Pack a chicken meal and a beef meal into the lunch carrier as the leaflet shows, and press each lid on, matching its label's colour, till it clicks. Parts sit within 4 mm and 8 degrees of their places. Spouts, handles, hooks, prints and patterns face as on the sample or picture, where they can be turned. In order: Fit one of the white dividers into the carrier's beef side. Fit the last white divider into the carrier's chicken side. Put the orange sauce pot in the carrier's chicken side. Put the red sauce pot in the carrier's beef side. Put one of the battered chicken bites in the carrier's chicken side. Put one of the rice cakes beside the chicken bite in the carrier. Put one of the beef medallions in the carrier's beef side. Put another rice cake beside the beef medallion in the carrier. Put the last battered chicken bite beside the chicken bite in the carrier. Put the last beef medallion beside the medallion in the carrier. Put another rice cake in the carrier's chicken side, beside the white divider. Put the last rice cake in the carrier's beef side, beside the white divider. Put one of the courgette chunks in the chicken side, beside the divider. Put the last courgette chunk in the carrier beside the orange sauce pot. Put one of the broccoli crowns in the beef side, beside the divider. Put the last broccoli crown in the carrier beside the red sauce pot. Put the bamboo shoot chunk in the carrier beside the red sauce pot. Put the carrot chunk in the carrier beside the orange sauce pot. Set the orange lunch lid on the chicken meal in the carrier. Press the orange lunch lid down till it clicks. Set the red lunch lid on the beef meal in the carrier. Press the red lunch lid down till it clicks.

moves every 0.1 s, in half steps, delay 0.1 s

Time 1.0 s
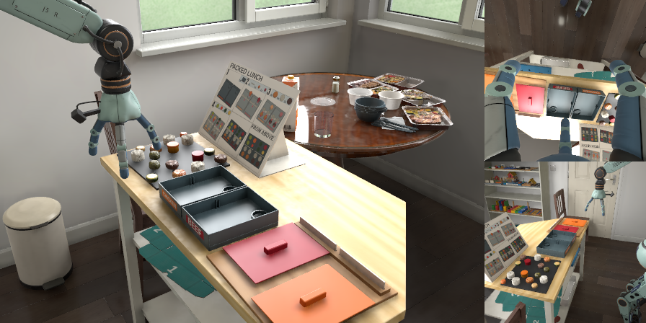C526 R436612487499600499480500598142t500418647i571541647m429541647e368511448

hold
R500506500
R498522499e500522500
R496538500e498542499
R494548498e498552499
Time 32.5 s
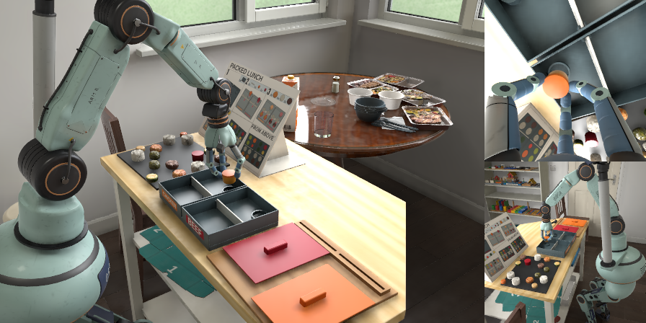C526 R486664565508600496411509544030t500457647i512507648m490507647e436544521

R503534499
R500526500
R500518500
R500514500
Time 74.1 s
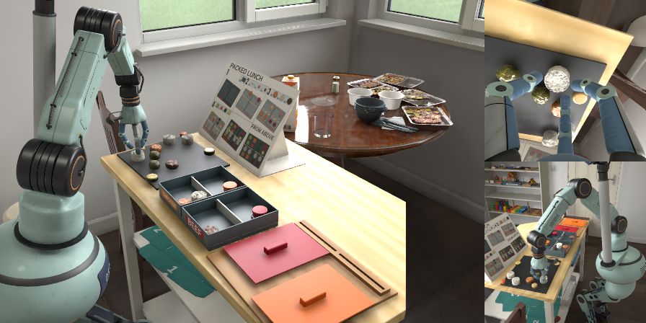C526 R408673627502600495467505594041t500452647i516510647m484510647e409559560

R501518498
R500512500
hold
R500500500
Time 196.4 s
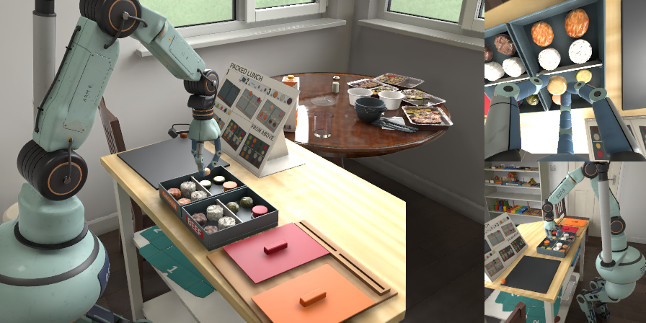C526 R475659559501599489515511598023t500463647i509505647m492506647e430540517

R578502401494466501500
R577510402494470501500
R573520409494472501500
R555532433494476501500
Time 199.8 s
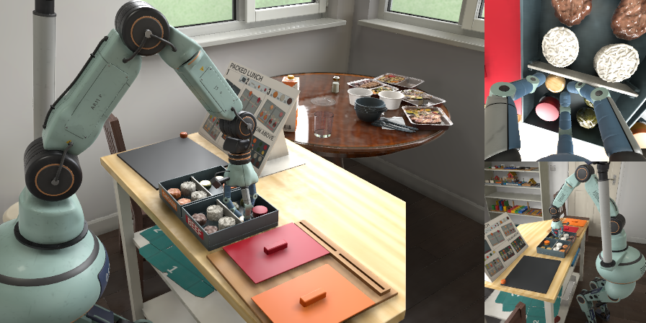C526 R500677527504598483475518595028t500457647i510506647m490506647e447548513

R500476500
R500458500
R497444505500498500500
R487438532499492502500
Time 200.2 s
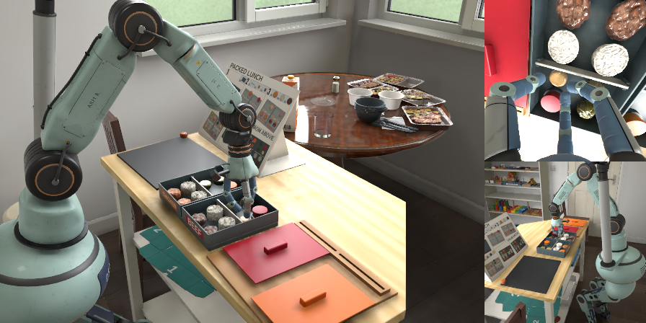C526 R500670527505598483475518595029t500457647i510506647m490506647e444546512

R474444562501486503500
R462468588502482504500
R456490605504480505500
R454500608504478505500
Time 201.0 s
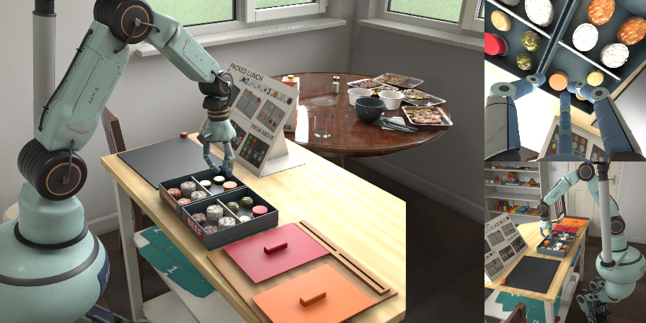C526 R483660566504599487446513583028t500457647i510506647m490506647e435544522

R454500608507468504500
R454500608507468504500
R454500608505466503500
R454502608505466503500
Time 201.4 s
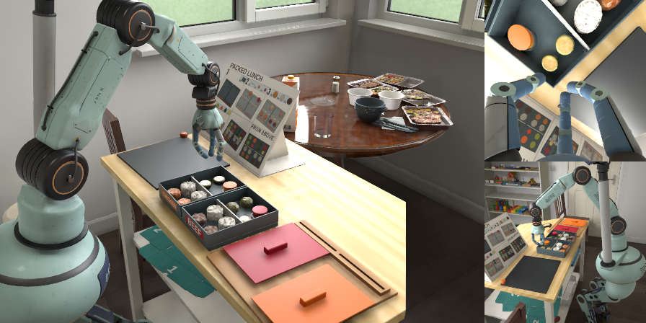C526 R473660590504600492427508568028t500457647i510506647m490506647e434548532

R453502610507466504500
R454500608508466503500
R454500608506466502500
R454500608506468502500
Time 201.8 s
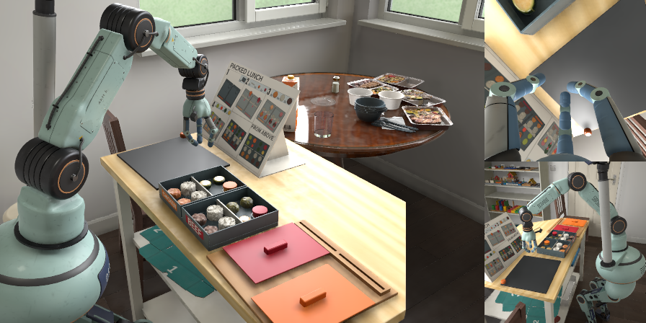C526 R463660615503600496412505547028t500457647i510506647m490506647e431555545

R454500608506468502500
R454500608506468502500
R454502608507470500500
R454504608507472500500
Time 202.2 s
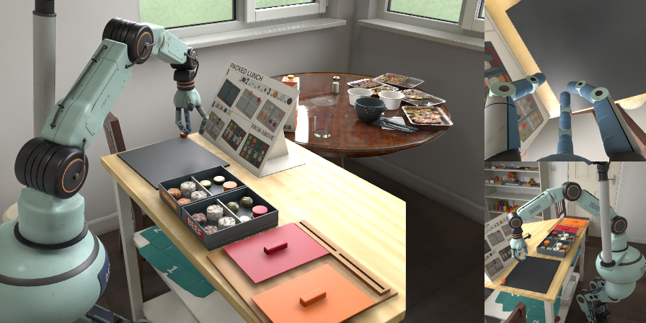C526 R453660639502600500403502524029t500457647i510506647m490506647e427566559

R454508608506474499500
R459518600504478500500
R462526592504480500500
R473536568506480499500
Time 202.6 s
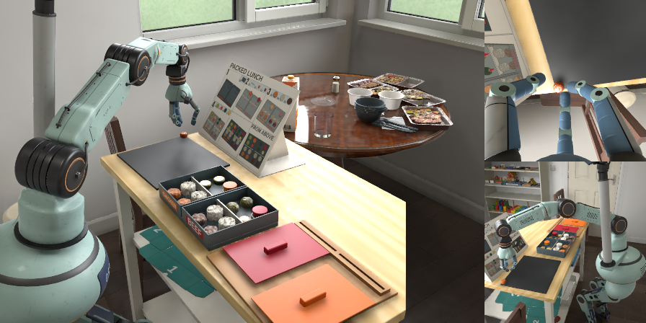C526 R443663661502600503400502506029t500457647i510506647m490506647e421585574

R484542540506482499500
R494528520
R500512507503496499500
R501502503
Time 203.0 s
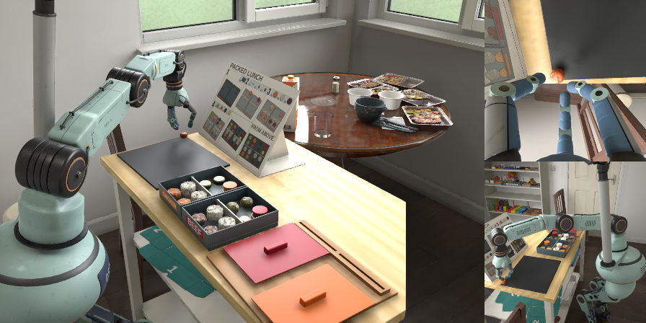C526 R439670669502600506400502495029t500457647i510506647m490506647e418604581

hold
R500500500
hold
hold
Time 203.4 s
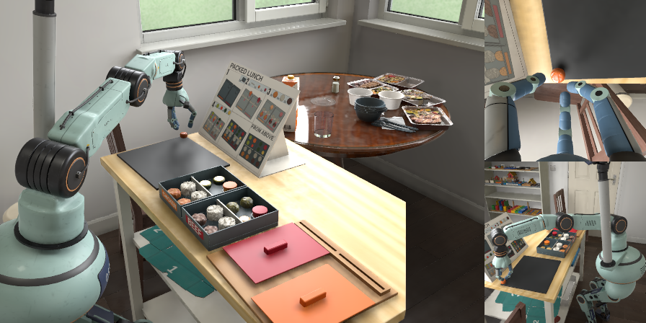C526 R439670669502600506400502495029t500457647i510506647m490506647e418603581

R502512501
R502528501
R502534501
R500530500
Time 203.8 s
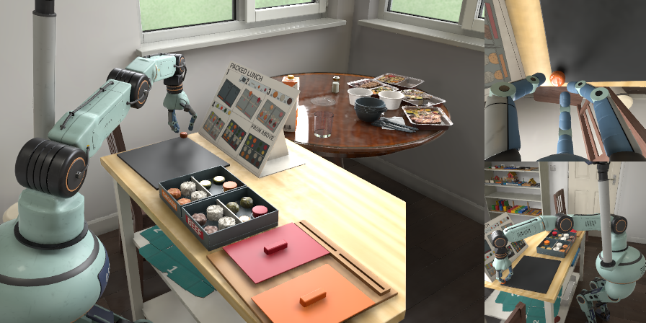C526 R440674669502600506400502495029t500457647i510506647m490506647e418604581

R500524500
R500514500
R500506500
hold
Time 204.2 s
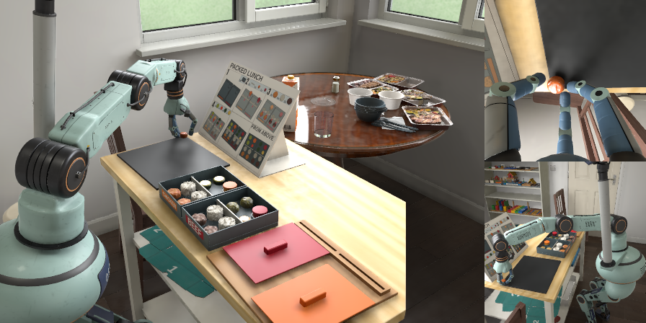C526 R440678669502600506400502495029t500457647i510506647m490506647e418606581

hold
Rt500509500i498499500m501499500
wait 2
Rt500505500m502499500
Rt500507499i499499499m503498499
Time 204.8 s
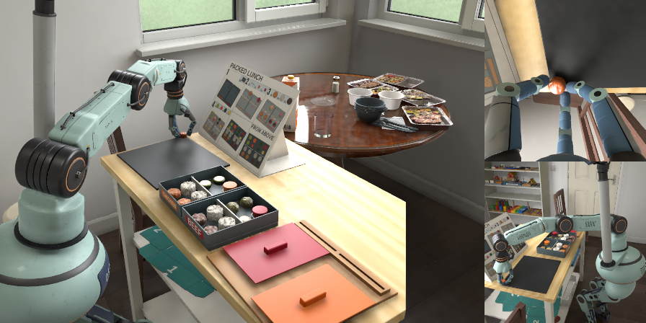C526 R440678669502600506400502495023t500464647i509505647m490506647e418606581

Rt500509498
Rt500509498i499498498m503496497
Rt500509498m503495497
Ri498496498m502493497
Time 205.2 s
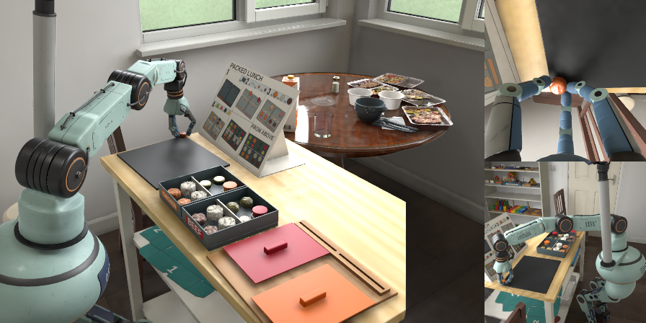C526 R440678669502600507400502495021t500466647i509506647m492507647e418606581

hold
hold
R506488487
R513474468500502500500
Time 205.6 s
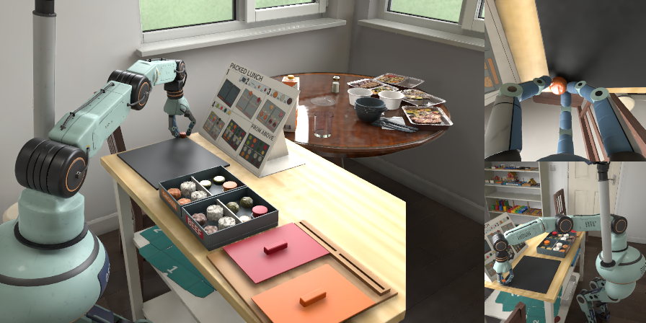C526 R440678669502600507400502495021t500467647i510506647m492507647e418606581

R521462445500506500500
R528458420497510501500
R535454401496520502500t500498499i498499500m500498500
R539454387493528503500t500497499
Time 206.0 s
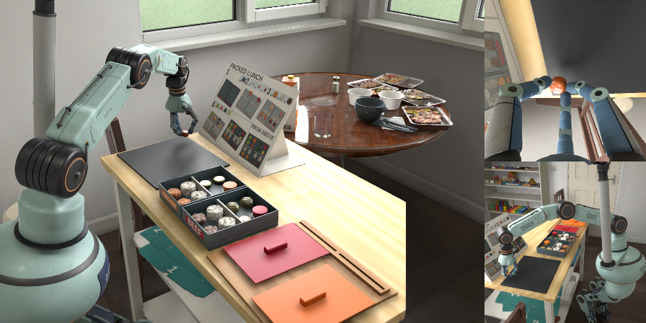C526 R444671658502600506400502499020t500467647i509505647m491506647e422585573

R542460384491536503500t500497499i497498500m501497500
R543466382491540503500i498499500
R542474384489544502500t500501500i500500499m501499500
R542480384490546501500i501501500m500501500
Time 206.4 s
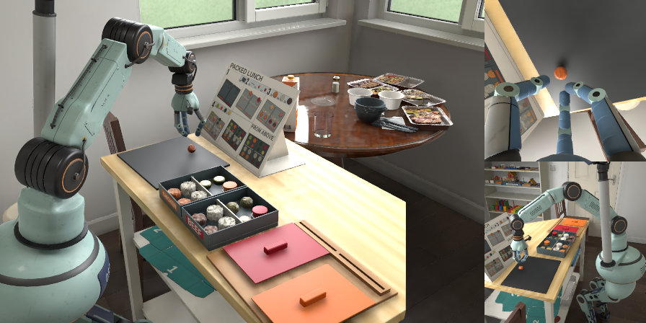C526 R453662633501600502403501524020t500464646i507504647m492503647e428563557

R535488406490538501500t500502501
R518496454493520500500
Rm500501500
R499502502
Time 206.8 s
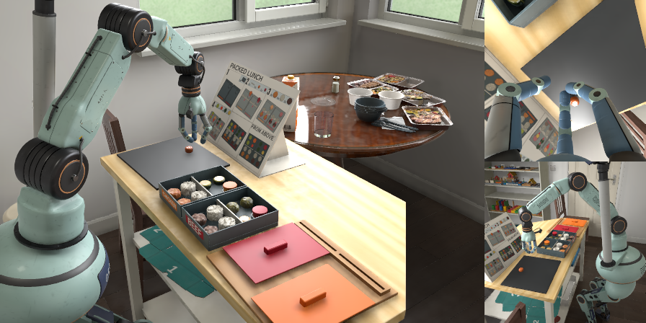C526 R460659614501600496412503548019t500466647i508505647m492504647e430555546

hold
R500500500500500500500
R496500509500506500500
R491502525503514499500
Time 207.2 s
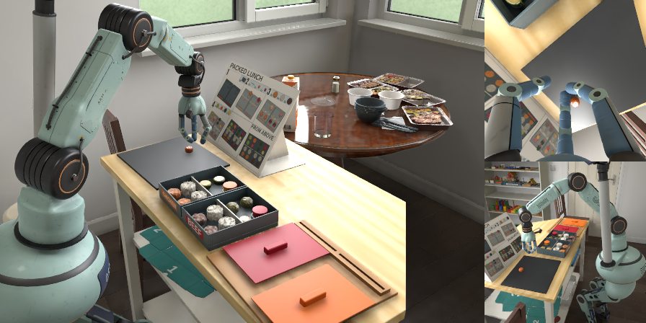C526 R460659614501600495413503548019t500466647i508505647m492505647e430555546

R483502549503522499500
R474502569504526500500
R467514588504528500500
R463526598504528500500
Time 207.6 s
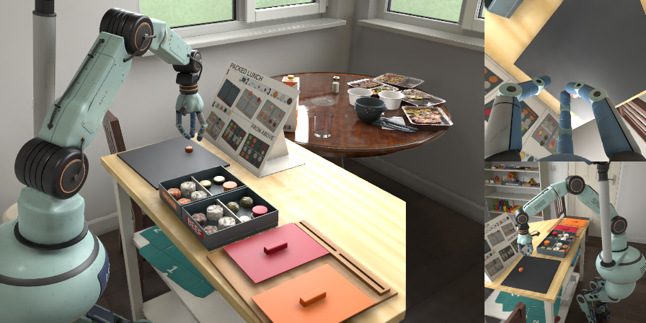C526 R456659624501600497421502561019t500466647i508505647m492505647e429559552

R472540577504524500500
R483550544504522500500
R494538517503516499500
hold
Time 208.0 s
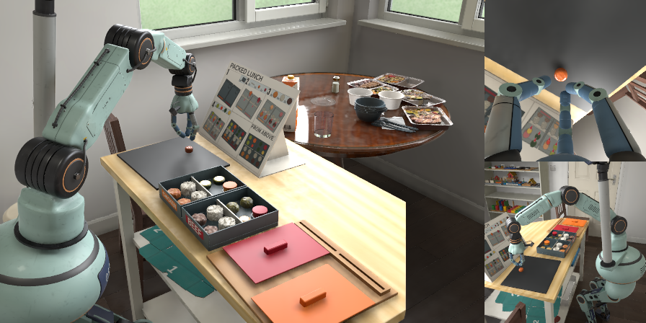C526 R450668640500600499434501575019t500466647i508505647m492505647e427571563

R500502500502500501500
hold
Rt500496500i504502500m496502500
hold
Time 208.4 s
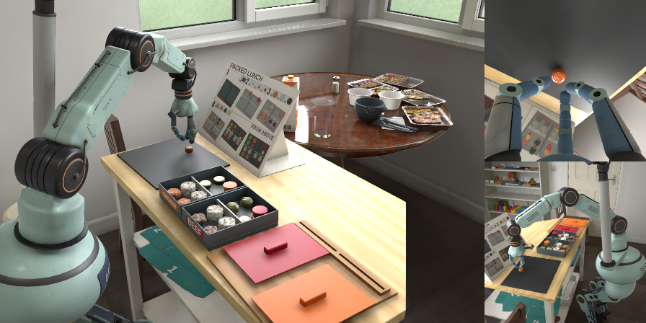C526 R450670641500600500436500577019t500466647i508505647m492505647e427572564

hold
Rm499501500
hold
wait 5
R501518498
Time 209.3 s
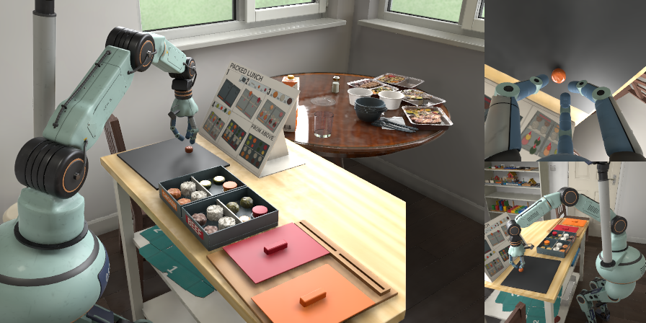C526 R450670641500600500436500577027t500462647i512507647m488507647e427572564

R502536497
R501538498
R500530500
R500522500
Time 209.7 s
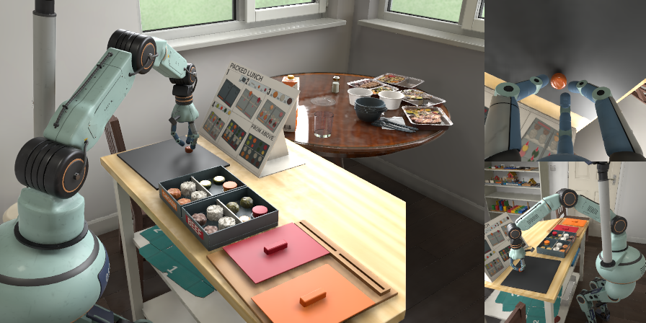C526 R450675640500600500436500577027t500462647i512507647m488507647e428575565

R501514498
R500506500
hold
hold
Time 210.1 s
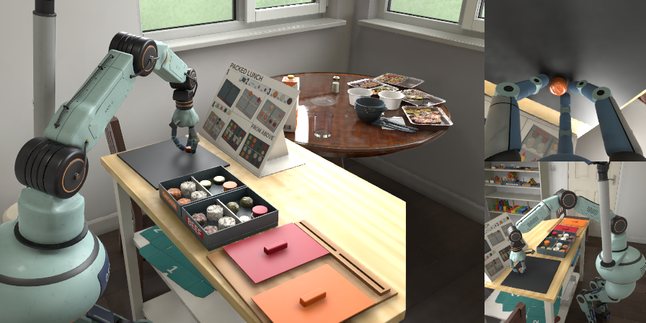C526 R450679640500600500436500577027t500462647i512507647m489507647e428576566

hold
Rt500504500i497498500m503498500
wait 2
Rt500503499i497498499m503498499
Rt500505499i496497499m504497499
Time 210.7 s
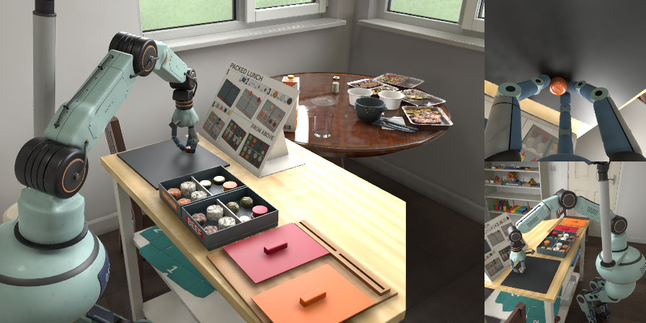C526 R450679640500600500436500577023t500464647i510506647m490506647e428576566

Rt500506498i495497498m505497498
Rt500508498i494496498m505496498
Rt500508498i493496497m506496497
Rt500509498i493495496m506495496
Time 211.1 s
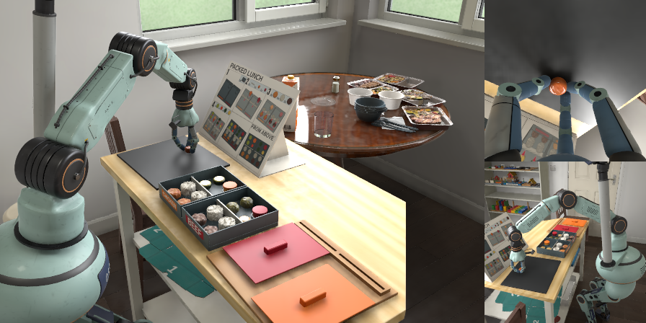C526 R450679640500600500436500577021t500466647i509506648m491506647e428576566

hold
hold
R500486500
R501466498
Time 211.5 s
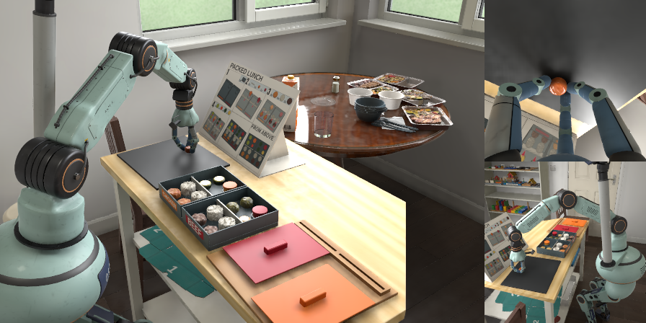C526 R450679640500600500436500577021t500466647i508506647m491506647e428576566

R503442492498502499500
R506426480497506501500
R518426450494510501500
R533440416494512501500
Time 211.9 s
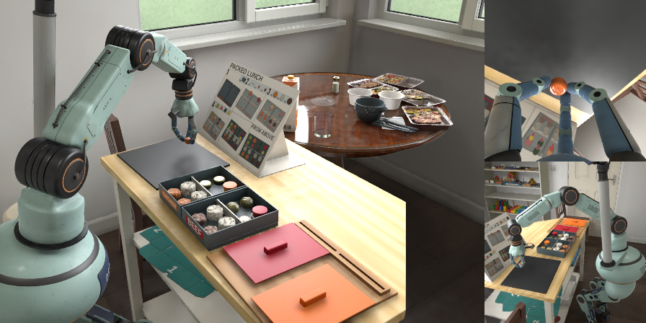C526 R450667638500600499437500578021t500466647i508506647m491506647e427570562

R540466395493512500500
R540486386493512500500
R542498384492514502500
R543502385490516501500
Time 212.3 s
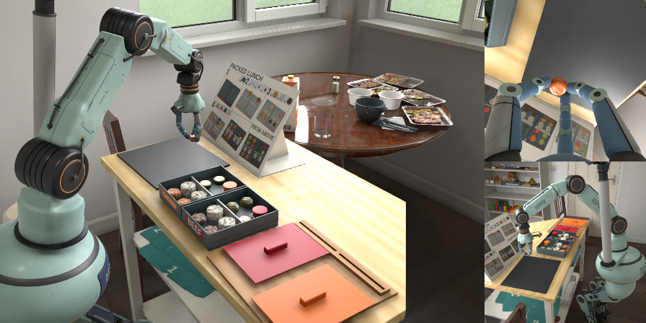C526 R458659617500600495445504583021t500466647i508506647m491506647e430556548

R543502385491516499500
R542500384491514499500
R542500384491514499500
R543502385491514499500
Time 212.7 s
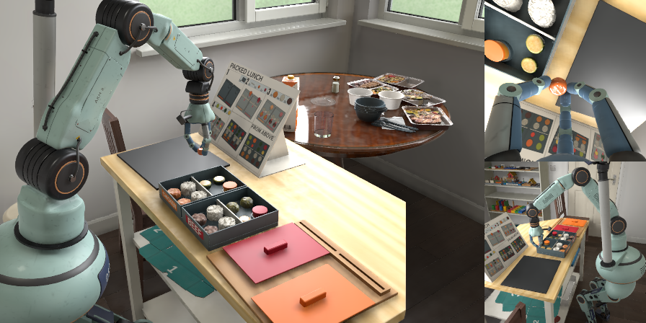C526 R468659591499599490455508589021t500466647i508506647m491506647e432548534

R542510387491512499500
R540520395491512499500
R528530423492510497500
R519538453494508498500
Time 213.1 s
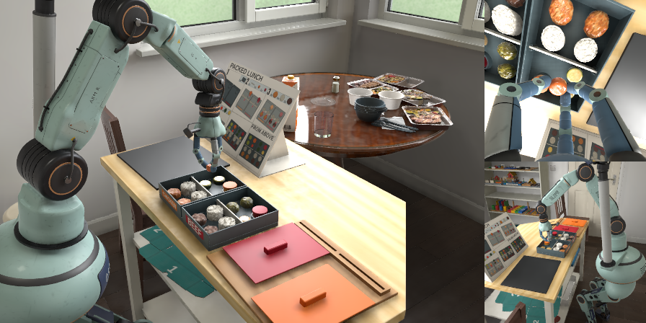C526 R476661567498599485464513592021t500466647i508506647m491506647e434544524

R509526479
R503510495498502499500
hold
hold
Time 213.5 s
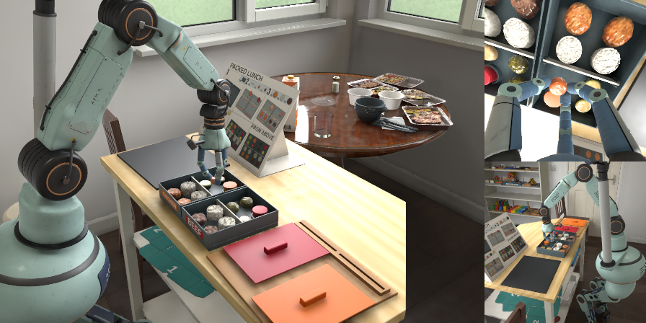C526 R479666560498598483468516593021t500466647i508506647m491506647e437546524

R498516503
R498532503499498502500
R499536502
R500532500
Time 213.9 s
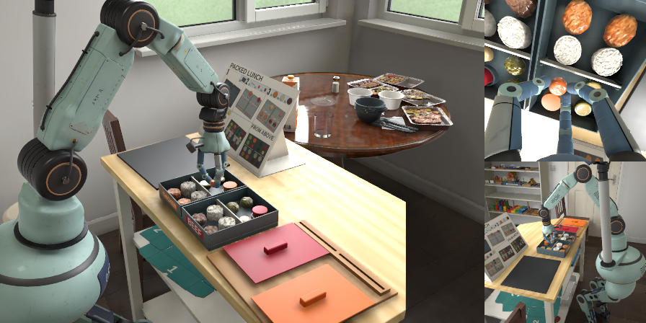C526 R479670561497598482467516593021t500466647i508506647m491506647e438547525

R498526499
R500518500
R500512500
R500508500
